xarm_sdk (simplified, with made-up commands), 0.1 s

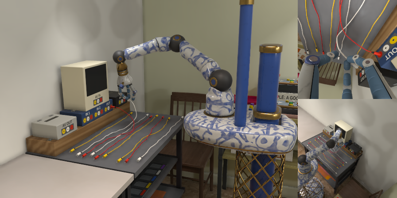R 597 -41 166, -5 -26 -96, 97 -25 2, 17, tips 0 -34 146, 6 4 145, -7 3 145. Base. Camera -211 1549 608, 38 -89 -25, -92 -39 -2
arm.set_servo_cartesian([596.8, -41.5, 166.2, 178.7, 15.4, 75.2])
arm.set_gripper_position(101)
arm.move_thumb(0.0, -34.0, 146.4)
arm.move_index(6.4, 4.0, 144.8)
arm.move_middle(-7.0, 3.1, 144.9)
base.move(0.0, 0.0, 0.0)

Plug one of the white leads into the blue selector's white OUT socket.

arm.set_servo_cartesian([605.0, -20.9, 138.0, 177.1, 16.9, 82.7])
arm.set_gripper_position(11)
arm.move_thumb(0.0, -34.2, 146.5)
arm.move_index(-0.3, 2.6, 140.7)
arm.move_middle(-0.3, 2.6, 141.7)
base.move(0.0, 0.1, 0.0)
